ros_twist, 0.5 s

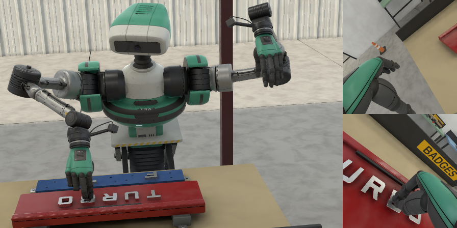R 643 -206 73, 2 0 -100, 100 0 2, 0, tips 14 40 124, 23 46 124, 6 48 124, -10 41 61, -22 40 55. L 444 362 333, 0 0 -100, -100 0 0, 96, tips 15 12 123, 21 -106 124, 4 -106 125, -13 -107 122, -28 -104 102. Base. Camera 2116 -98 811, -94 9 -32, 11 99 -4

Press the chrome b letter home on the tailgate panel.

right_twist: {linear: {x: -0.001, y: -0.001, z: 0.051}, angular: {x: 0.00, y: 0.00, z: 0.00}}
right_gripper: {position: 0.000}
right_thumb: {thumb_x: 0.001, thumb_y: 0.004, thumb_z: 0.000}
right_index: {index_x: -0.002, index_y: -0.002, index_z: 0.000}
right_middle: {middle_x: 0.000, middle_y: -0.002, middle_z: -0.001}
right_ring: {ring_x: -0.002, ring_y: 0.004, ring_z: -0.005}
right_little: {little_x: -0.001, little_y: 0.002, little_z: -0.004}
left_twist: {linear: {x: 0.000, y: 0.000, z: 0.000}, angular: {x: 0.00, y: 0.00, z: 0.00}}
left_gripper: {position: 0.096}
left_thumb: {thumb_x: 0.000, thumb_y: 0.000, thumb_z: 0.000}
left_index: {index_x: 0.000, index_y: 0.000, index_z: 0.000}
left_middle: {middle_x: 0.000, middle_y: 0.000, middle_z: 0.000}
left_ring: {ring_x: 0.000, ring_y: 0.000, ring_z: 0.000}
left_little: {little_x: 0.000, little_y: 0.000, little_z: 0.000}
cmd_vel: {linear: {x: 0.000, y: 0.000}, angular: {z: 0.000}}
